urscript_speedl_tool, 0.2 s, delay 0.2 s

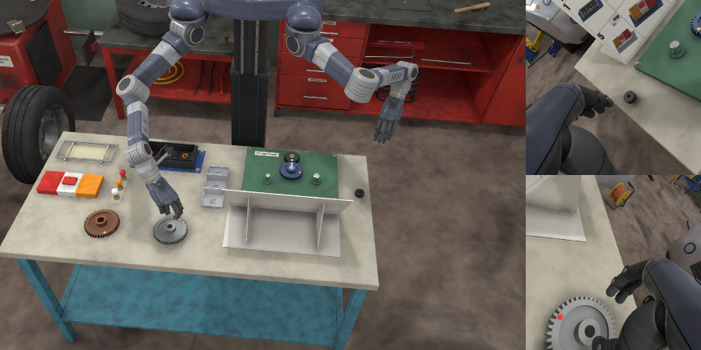R -271 1302 1038, 0 100 1, 72 0 -69, 49, tips 15 15 124, 24 79 125, 7 79 125, -10 40 66, -21 39 60. L 507 1213 1389, 0 100 0, 43 0 90, 96, tips 15 12 123, 21 -106 124, 4 -106 125, -13 -107 122, -28 -104 102. Base. Camera 1416, 3 73 68, 100 -4 0

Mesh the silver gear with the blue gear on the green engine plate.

speedl(in_tool([-0.004, 0.003, 0.046, 0.00, 0.00, 0.00]), a=5) # right
rq_move(124) # right
set_thumb([0.000, 0.000, 0.000]) # right
set_index([0.000, 0.000, 0.000]) # right
set_middle([0.000, 0.000, 0.000]) # right
set_ring([0.000, 0.000, 0.000]) # right
set_little([0.000, 0.000, 0.000]) # right
speedl(in_tool([0.000, 0.000, 0.000, 0.00, 0.00, 0.00]), a=5) # left
rq_move(0) # left
set_thumb([0.000, 0.000, 0.000]) # left
set_index([0.000, 0.000, 0.000]) # left
set_middle([0.000, 0.000, 0.000]) # left
set_ring([0.000, 0.000, 0.000]) # left
set_little([0.000, 0.000, 0.000]) # left
set_base([0.000, 0.000, 0.00])
